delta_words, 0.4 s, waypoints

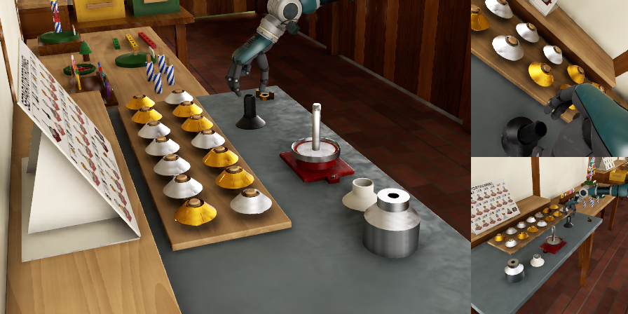R 17 517 1541, 0 100 1, -95 1 -31, 48, tips 15 15 125, 24 79 126, 6 78 125, -10 40 66, -21 39 60. Base. Camera 615, -2 42 91, 100 4 0

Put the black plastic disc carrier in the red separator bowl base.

R down 26 near 3 ccw 2 close 31t500515500i500481500m500481500r500500500l500500500
